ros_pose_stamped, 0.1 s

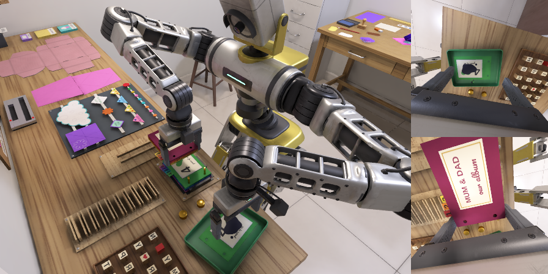R 315 -7 101, 0 -1 -100, -100 6 0, 100. L 356 265 127, 1 0 -100, 100 -6 1, 110. Base. Camera 625 476 697, -47 -56 -68, -77 64 0
right_pose: {position: {x: 0.3146, y: -0.0074, z: 0.1010}, orientation: {x: 0.686, y: -0.727, z: 0.002, w: 0.005}}
right_gripper: {position: 0.0999}
left_pose: {position: {x: 0.3563, y: 0.2650, z: 0.1267}, orientation: {x: 0.728, y: 0.686, z: 0.001, w: 0.004}}
left_gripper: {position: 0.1100}
base: {forward: 0.0000, left: 0.0000, turn_left: 0.000}

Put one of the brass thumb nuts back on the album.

right_pose: {position: {x: 0.3062, y: 0.0270, z: 0.1014}, orientation: {x: 0.687, y: -0.727, z: 0.002, w: 0.003}}
right_gripper: {position: 0.0798}
left_pose: {position: {x: 0.3598, y: 0.2789, z: 0.1284}, orientation: {x: 0.728, y: 0.686, z: 0.004, w: 0.003}}
